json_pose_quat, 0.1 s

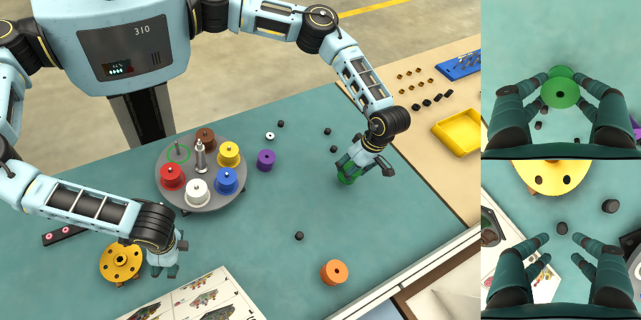R 544 -85 57, 0 0 -100, -87 50 0, 33, tips 19 -25 131, 19 24 131, -19 24 131, -19 -24 131. L 540 476 77, 1 1 -100, 0 -100 -1, 35, tips 19 25 130, 19 -26 130, -19 -27 131, -19 26 130. Base. Camera 751 -51 783, -45 29 -84, 44 89 7
{"right": {"position": [0.544, -0.085, 0.057], "rotation": [0.000, 0.502, -0.865, 0.003], "gripper": 0.033, "thumb": [0.019, -0.025, 0.131], "index": [0.019, 0.024, 0.131], "middle": [-0.019, 0.024, 0.131], "ring": [-0.019, -0.024, 0.131]}, "left": {"position": [0.540, 0.476, 0.077], "rotation": [0.003, -1.000, 0.001, -0.003], "gripper": 0.035, "thumb": [0.019, 0.025, 0.130], "index": [0.019, -0.026, 0.130], "middle": [-0.019, -0.027, 0.131], "ring": [-0.019, 0.026, 0.130]}, "base": [0.000, 0.000, 0.000]}

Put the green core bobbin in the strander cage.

{"right": {"middle": [-0.019, 0.025, 0.131]}, "left": {"position": [0.533, 0.468, 0.081], "gripper": 0.020, "thumb": [0.018, 0.005, 0.123], "index": [0.019, 0.006, 0.116], "middle": [-0.019, 0.007, 0.116], "ring": [-0.019, -0.006, 0.116]}}
